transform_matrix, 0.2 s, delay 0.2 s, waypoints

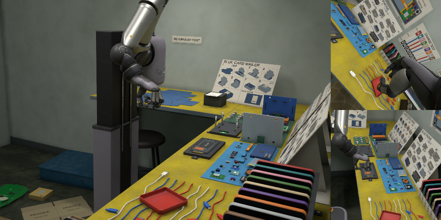R 303 -437 235, 5 -5 -100, 100 8 5, 6, tips 14 26 91, 15 53 92, 5 36 63, -8 34 56. Base. Camera 831 -1435 515, -42 88 -24, 90 44 4
matrix: -0.080 0.996 0.050 0.303 0.995 0.083 -0.047 -0.437 -0.051 0.046 -0.998 0.235; gripper: 0.006; thumb: 0.014 0.026 0.091; index: 0.015 0.053 0.092; middle: 0.005 0.036 0.063; ring: -0.008 0.034 0.056
base: 0.000 0.000 0.000

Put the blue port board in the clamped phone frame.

matrix: -0.223 0.945 0.239 0.402 0.951 0.265 -0.161 -0.411 -0.216 0.192 -0.957 0.175; thumb: 0.014 0.025 0.091; middle: 0.006 0.036 0.063; ring: -0.008 0.033 0.055
